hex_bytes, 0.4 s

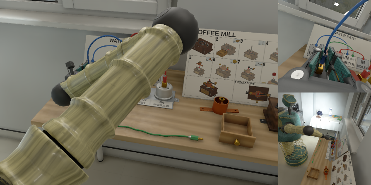R -212 515 958, 22 6 97, 97 0 -22, 15. Camera 619, 1 55 83, 100 -1 0

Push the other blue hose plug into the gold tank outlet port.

762805816800800800FF8
